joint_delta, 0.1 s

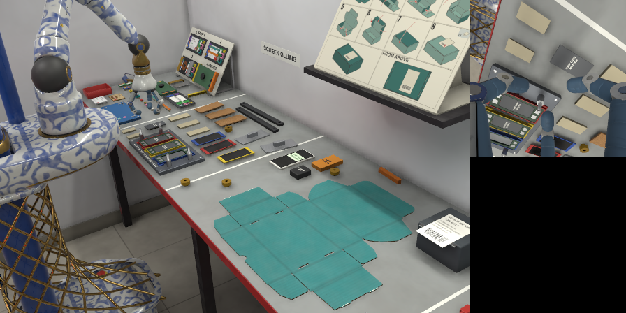R joints -63 41 -39 121 45 36 -9, 389 192 88, -3 -1 -100, 100 1 -3, 54, tips 0 -35 136, 30 18 136, -30 17 136. Torso joints 558. Base. Camera -137 -1538 808, 40 79 -47, 87 -48 -7

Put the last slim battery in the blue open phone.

R507551538446525488518499t500500499i500500500m500500500 B500500500
